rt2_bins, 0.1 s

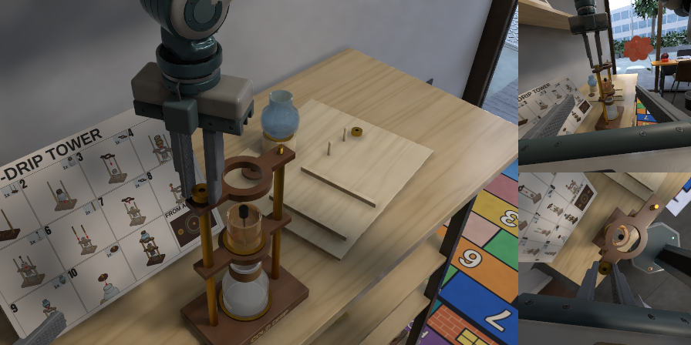R 553 135 1140, 0 0 -100, -94 -35 0, 25. L 484 358 1112, 19 -98 -10, -98 -19 0, 128. Camera 189 480 1611, 46 -59 -67, -78 -62 1

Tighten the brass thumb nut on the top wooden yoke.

0 128 128 128 128 127 125 179 128 128 128 128 128 128 0
